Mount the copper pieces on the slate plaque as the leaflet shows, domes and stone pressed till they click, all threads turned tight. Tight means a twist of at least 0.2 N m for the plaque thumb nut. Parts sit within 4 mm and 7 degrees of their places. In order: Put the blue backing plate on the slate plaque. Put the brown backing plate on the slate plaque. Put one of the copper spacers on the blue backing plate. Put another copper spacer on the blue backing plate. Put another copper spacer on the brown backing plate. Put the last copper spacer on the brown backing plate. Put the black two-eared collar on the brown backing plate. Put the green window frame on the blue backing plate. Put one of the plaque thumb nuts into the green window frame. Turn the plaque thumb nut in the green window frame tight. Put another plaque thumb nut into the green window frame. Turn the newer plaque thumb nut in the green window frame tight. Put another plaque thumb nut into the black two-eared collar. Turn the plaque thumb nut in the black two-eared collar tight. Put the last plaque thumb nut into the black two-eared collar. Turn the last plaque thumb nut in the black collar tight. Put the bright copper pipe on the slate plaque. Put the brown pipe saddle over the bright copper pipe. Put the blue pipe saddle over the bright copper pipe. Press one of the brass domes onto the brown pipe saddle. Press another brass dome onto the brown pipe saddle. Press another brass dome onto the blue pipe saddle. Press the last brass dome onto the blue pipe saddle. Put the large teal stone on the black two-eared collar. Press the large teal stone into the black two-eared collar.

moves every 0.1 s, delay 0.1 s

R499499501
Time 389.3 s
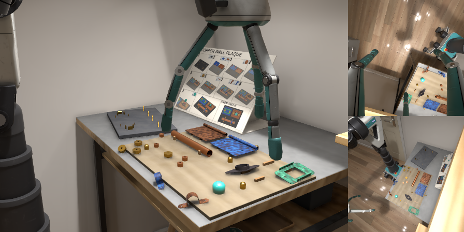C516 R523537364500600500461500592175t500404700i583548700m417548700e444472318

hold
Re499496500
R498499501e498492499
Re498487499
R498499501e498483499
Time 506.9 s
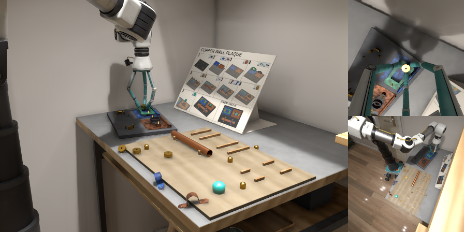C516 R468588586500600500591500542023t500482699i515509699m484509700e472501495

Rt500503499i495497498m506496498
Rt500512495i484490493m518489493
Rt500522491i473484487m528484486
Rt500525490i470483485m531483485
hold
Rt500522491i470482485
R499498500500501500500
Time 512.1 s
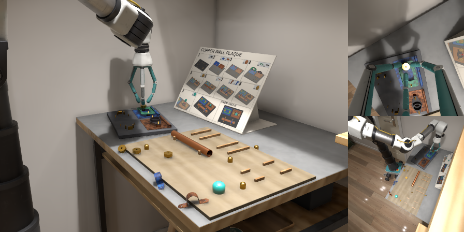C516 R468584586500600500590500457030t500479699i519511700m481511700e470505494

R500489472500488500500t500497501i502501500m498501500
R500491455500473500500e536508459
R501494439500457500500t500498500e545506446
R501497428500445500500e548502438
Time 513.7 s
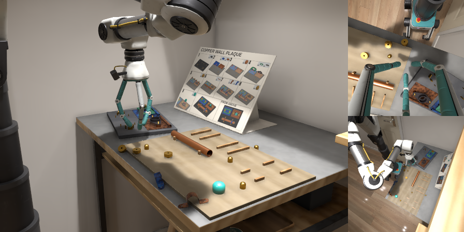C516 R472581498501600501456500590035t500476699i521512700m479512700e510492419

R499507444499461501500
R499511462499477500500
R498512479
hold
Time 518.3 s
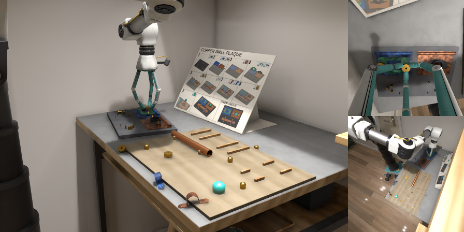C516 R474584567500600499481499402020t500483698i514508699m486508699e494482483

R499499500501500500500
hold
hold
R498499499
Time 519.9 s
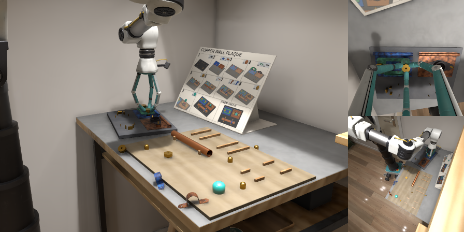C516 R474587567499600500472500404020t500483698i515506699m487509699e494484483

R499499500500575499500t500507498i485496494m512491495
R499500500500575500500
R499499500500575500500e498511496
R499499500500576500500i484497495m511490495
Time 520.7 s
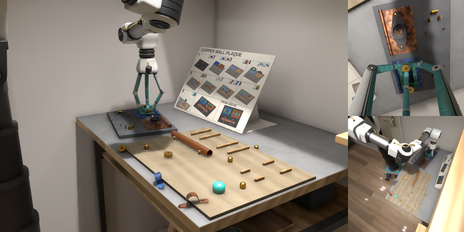C516 R474587567500600500417500556019t500484698i514507698m486509699e493493479

R500499500500576500500
R500499500500575500500i484497495m511489495
R500499500499575500500e494515497
R500499500499576500500
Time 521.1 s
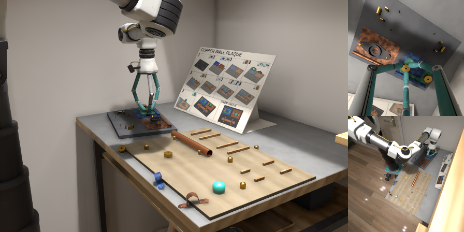C516 R474587567499600500490500600019t500484698i514507698m486508699e491498478

R500499500500576499500
R500499499500576499500e492517496
R500499499500576499500
R499499499500576500500i485498495m512491495
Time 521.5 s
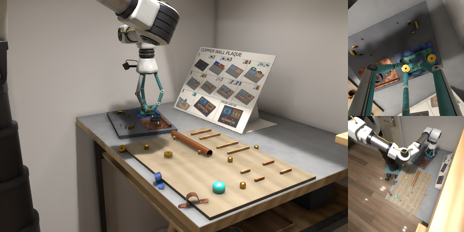C516 R474587567500600500571500570019t500483698i514507698m486508699e488504477

R499499499500575500500e489518497
R499499499500575500500
R499499499500575500500
R499499499500576500500e485519499
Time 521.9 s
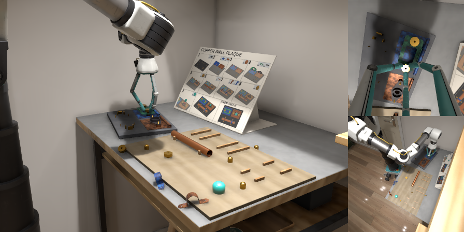C516 R474587567500600500599501489019t500483698i513507698m486508699e484511476

R498499499500572500500t500506499i489498497m509493497
R498497499499551499500t500502500i496499499m503498499
R498496499499527499500t500499500i501500500m499500500
R498496500500510499500i501501500m499501500
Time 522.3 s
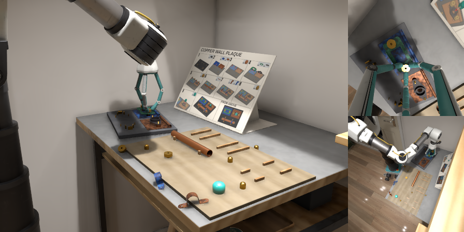C516 R475587567500600500573500431021t500482699i515507699m485508699e480515475

Rt500498500i501502500m498501500
Rt500499500
R499498500500500500500
R499499500
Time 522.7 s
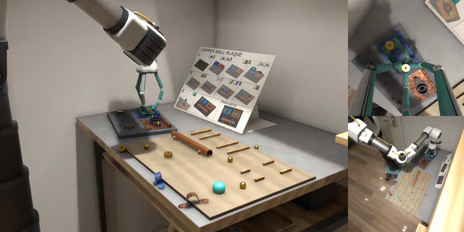C516 R474586567500600500571500429025t500481699i516509699m484509699e480516475

Rt500501500
R499499500500487500500t500499500i502501500m499501500
R498498500500464500500m498501500
R499497500500444500500t500498501i502502501e515482502
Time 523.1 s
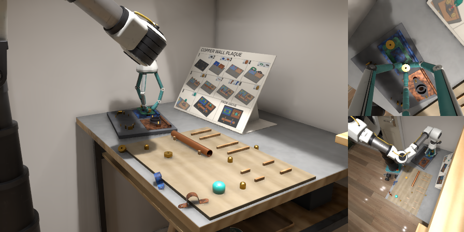C516 R475586567500600500576500435026t500480699i517509699m483510699e480515475

R499497500500433500500i502501501
R499498499500429500500
R498499500500428500500t500499500e514480503
R499499500500427500500
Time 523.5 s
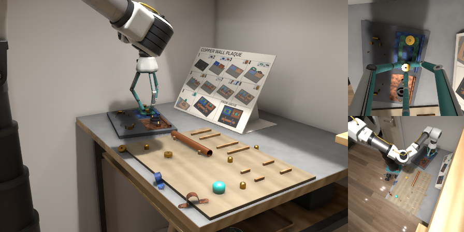C516 R474586567500600500599500517030t500479700i519510700m482510699e486508476

R499499500500427500500
R499499500500427500500
R498498499500427500500e510481504
R499499499500428500500
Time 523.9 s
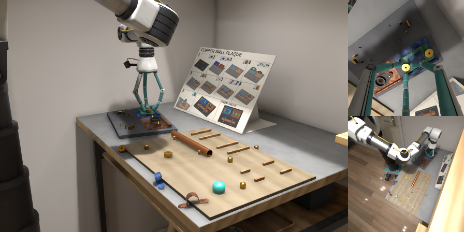C516 R474586567500600500552500586030t500478700i519510700m482510699e489502477

R499498500500428500500
R499499500499428500500
R499499500499427500500e505483506
R499499500500427500500
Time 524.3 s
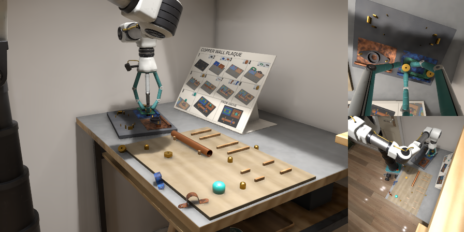C516 R474586567500600500470500595030t500478700i519510700m482510699e492496478

R499499500500427500500
R499499499500427500500
R498499499500427500500e504485505
R499498500500427500500
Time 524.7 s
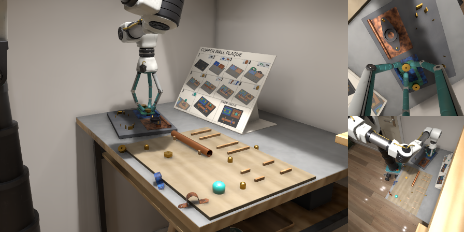C516 R474586567500600500413500549030t500478700i519510700m482510699e493493479

R499498500500427500500
R499498500500427500500
R498499500500427500500e502487504
R499499500500427500500
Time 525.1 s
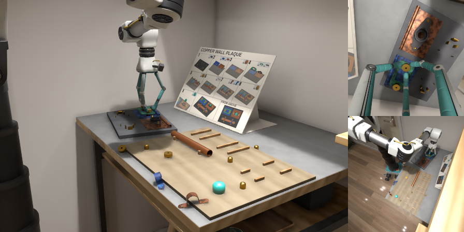C516 R474586567500600500406500467030t500478700i519510700m482510699e494488481

R499499499500428500500
R499499500500428500500t500505500i495498500m503498501
R499501500500427500500e500490504
R498502500500440500500t500505500i495498500m504498500
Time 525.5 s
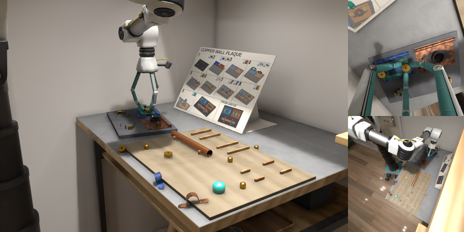C516 R474586567500600500463500407026t500481700i517510700m483510700e494484482

R499501500500463500500t500505500i496497500m505497500
R498501500500496500500t500503499i496497499m505498499
R498501499500531500500t500507497i491494496m510495496
R498501499500557500500t500511495i485491493m516492493
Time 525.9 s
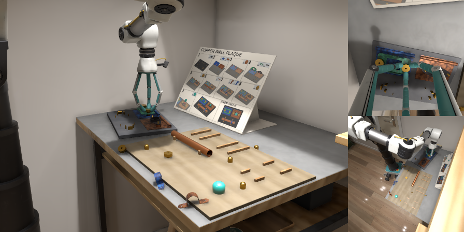C516 R475587567500600500491500400020t500484699i515507700m485509700e494483483

R498500499500570500500t500513496i482492493m517489493e499511497
R499499500500574499500t500513496i481493493
R499499500500575499500i481494493
R499499500500576500500m515488494e498511497
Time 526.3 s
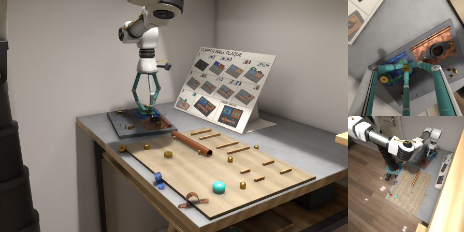C516 R474587567500600500420500440019t500485699i514506699m487509699e494487481

R499499500500576500500
R499499500500576500500
R499499500500575500500
R499499500500575500500e497513497
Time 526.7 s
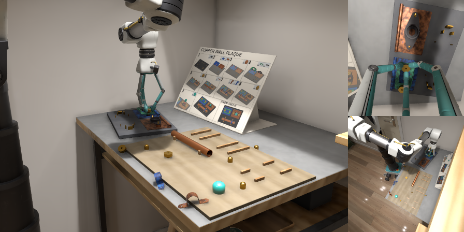C516 R474587567500600500403500524019t500485699i514507699m486508699e493491480

R499499501500576500500
R499499501499576500500i481494493m516488493
R499499501499576500500
R499499501500576499500e494515497
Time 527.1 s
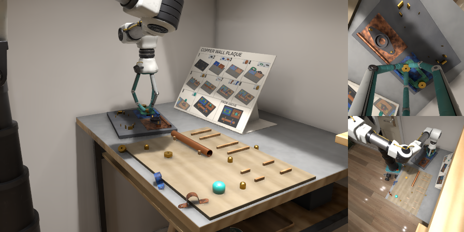C516 R474587567499600500457500590019t500485699i514507699m486508699e492496479

R500499500500576499500
R500499500500575499500
R500499500500575500500
R500499500500576500500i480495493m516488493e491516497
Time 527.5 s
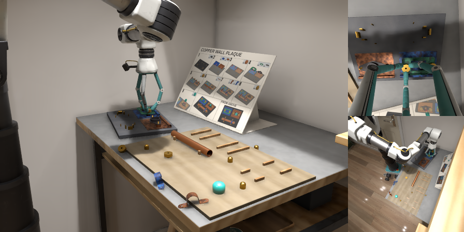C516 R474587567500600500543500590019t500485699i514507699m486508699e489502477

R500499500500576500500
R500499500500576500500
R500499499500576499500e489518497
R500499499500576499500
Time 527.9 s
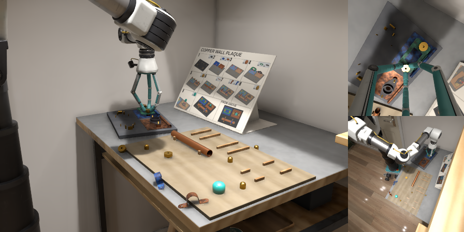C516 R474587567499600500597500523019t500485699i513508699m485507699e486508476

R499499499500575500500
R499499499500575500500e484520499
R499499499500575500500
R498499499499562500500t500506498i491497497m509495497
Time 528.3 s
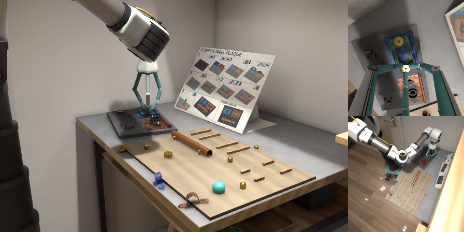C516 R475587568499600500580501440019t500485699i512509699m485507699e480515475

R498498499499539500500t500499500i500499500m501500500
R498497499i501500500m499500500
R498497499500506499500t500499500i501501500m498500500
Rt500499500i500502500m498500500
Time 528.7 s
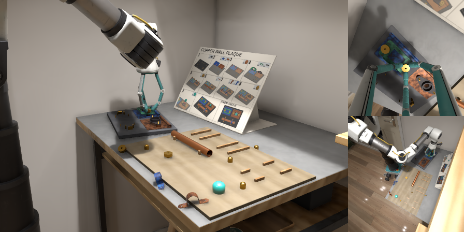C516 R475587567499600500555500417022t500482699i515508699m484508700e478517475

Rt500498500i501502500m498501500
Rt500497500m498502500
Rt500498500m498501500
R499499500500495500500i502501500m499501500
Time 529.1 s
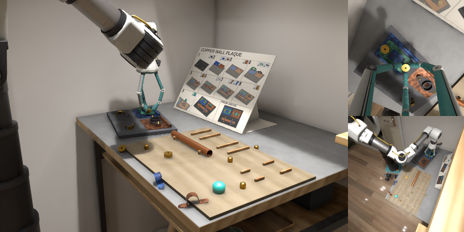C516 R475587567500600500555500416028t500479699i516510700m481509700e478517475

R498498500500475500500t500499500i502501500m500501500e509490501
R499497500500452500500i502501500
R499497501500435500500m500501500
R499498500500428500500i501500500e518478502
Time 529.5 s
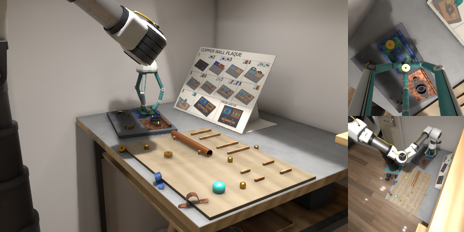C516 R475586567500600500579500439030t500479699i518511700m481510700e480515475

R499498500500426500500
R499498499500425500500
R499499499500425501500
R499499500500425501500e513480503
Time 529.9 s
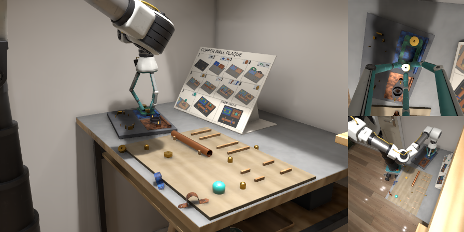C516 R474586567500600500598500521031t500478699i519511700m481511700e485508476

R499499500500425500500
R498499500500425500500
R498499500500425500500e509481504
R499498500500425500500
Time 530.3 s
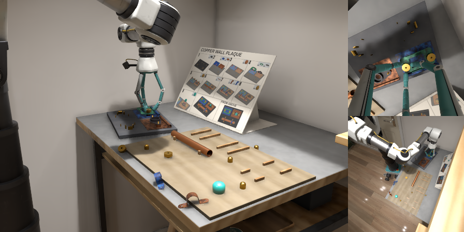C516 R474586567500600500536500593031t500478699i519511700m481511700e490501477

R499499499500425500500
R499499499500425500500
R499499500500425500500e505483505
R499499500500424500500
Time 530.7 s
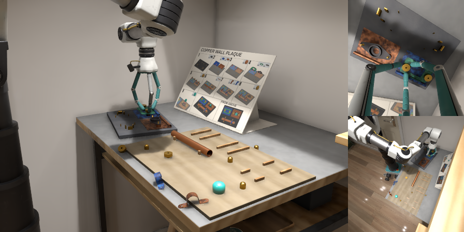C516 R474586567500600501460500592031t500478699i519511700m481511700e492496478

R499498500500424500500
R498499500500425500500
R499499500500425500500e503486506
R499499500500425500500
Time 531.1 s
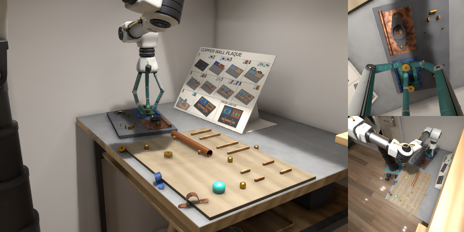C516 R474586567499600500401499517031t500478699i519511700m481511700e494490480

R499498500500425499500
R499499499500425499500
R498498499500425500500e501487505
R498499499500425500500t500502500i498498500m503499500
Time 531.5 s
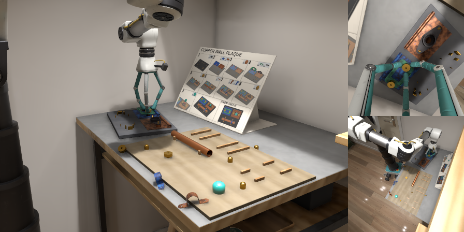C516 R475586567500600500418500443031t500478699i519511700m481511700e494487481

R499499501500425500500t500507500i496497500m505498500
R499502500500428500500t500504500i496497500
R499502500500449500500t500504500i495498500m505497500
R499502500500476500500t500499500i495497500m501499500
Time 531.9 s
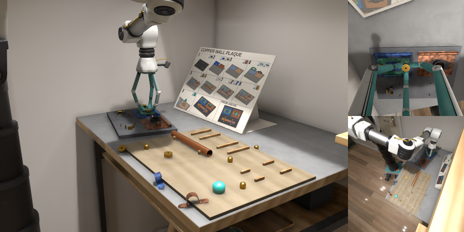C516 R475587567500600500495500400022t500483699i515508700m485509700e494483483

R498501499500515500500t500505499i494497498m506496498e500501500
R498500499500545500500t500510497i489493495m513493495
R498500500500565500500t500515495i484491493m519490493
R499500500500573500500t500512496i486494494m514491494
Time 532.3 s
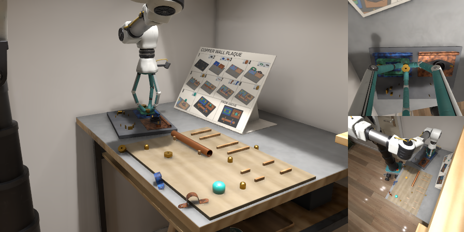C516 R474587567500600500461500408019t500484699i514506699m487509699e494484482

R499499500500575500500t500510497i487496495m511491495e498511497
R499499500500575500500t500510497i484495495m513489495
R499499500500575499500t500512496i482495494m514488494
R499499500500576499500i482494494m515487493
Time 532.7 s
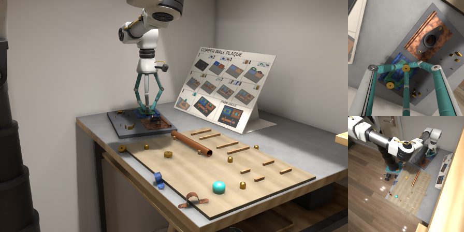C516 R474587567500600500408500461019t500484699i514506699m487509699e494487481

R499499500500576500500t500512496e497513498
R499499500500576500500
R499499500500576500500
R499499500500576500500e496513497
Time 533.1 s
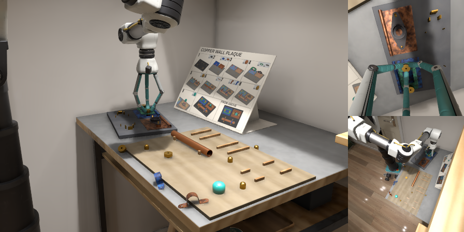C516 R474587567500600500412500547019t500485698i514507699m487509699e493492480

R499499500500576500500
R499499500500575500500
R499499500500575500500i481494493
R499499500500575500500e493516497
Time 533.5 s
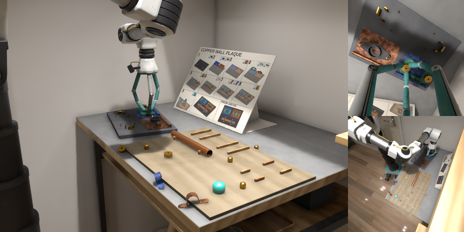C516 R474587567500600500491500600019t500485699i514507699m487509699e491498478

R499499500500576500500
R499499500499576500500
R500499500500576500500e491517498
R500499500500576500500
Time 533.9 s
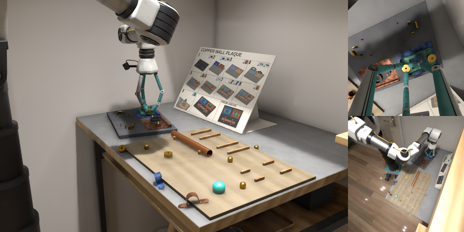C516 R474587567499600500564500577019t500485699i514507699m486509699e489502477

R499499500500576499500i481495494m515487493
R499499500500575499500e487518498
R499499499500575500500
R499499499500576500500
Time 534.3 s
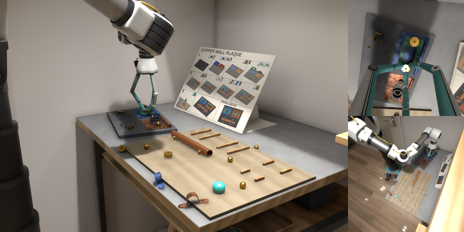C516 R474587568500600500600500500019t500484699i513507699m485508699e485509476

R499499499500576500500e484519499
R499499499499572500500t500509497i487496496m513491495
R498498499499551500500t500503499i496498499m504497499
R498497499t500499500i501500500m499500500
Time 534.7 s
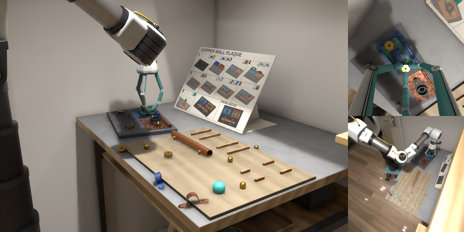C516 R475587567499600500560500420019t500484699i513507699m485508699e478517475

R498497499500510499500t500499500i501501500m499501500
Rt500499500i501502500m498501500
Rt500498500m498501500
Rt500498500i501502500m497501500
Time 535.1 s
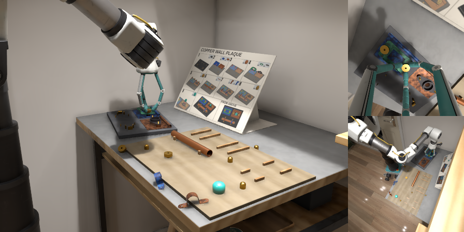C516 R475587567500600500553500415024t500482699i516508700m484509700e478517475

hold
hold
R498498501500475500500t500499500i502501500m500501500
R498497501500450500500m500501500e515484501
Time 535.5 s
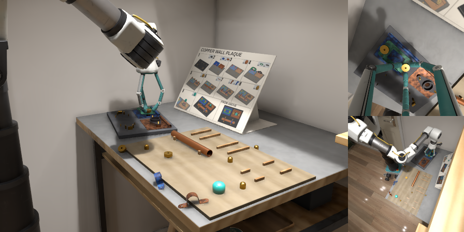C516 R474587567500600500554500416028t500480699i517510700m481510700e478517475

R499497500500432500500i502501500
R499497499500427500500
R499498499500426500500t500499501
R499498500500425500500e515478502
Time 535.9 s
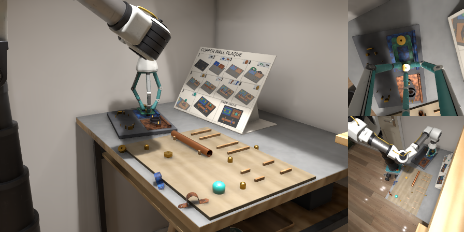C516 R474586567500600500597500476030t500479699i519511700m481511700e483512476

R499499500500424500500
R500499500500424501500
R499499499500425501500
R498499500500425500500e510481505
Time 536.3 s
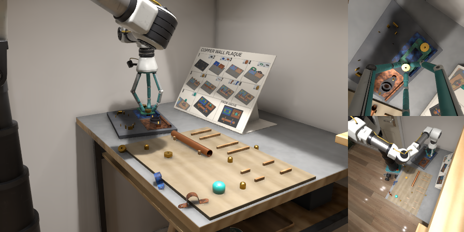C516 R475586567500600500573500568031t500478700i519511700m481511700e488504477

R498499500500425500500
R499499500500424500500
R499499499500424500500
R499499499500424500500e507482505
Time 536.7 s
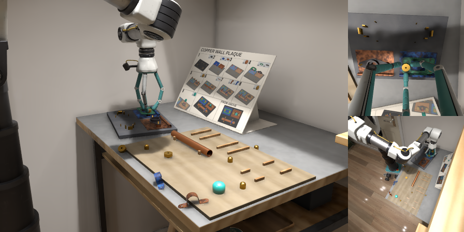C516 R474587567500600500493500600031t500478700i519511700m481511700e491498478

R499498500500425500500
R499499500500425500500
R499499500500425500500
R499499500500424500500e503485505
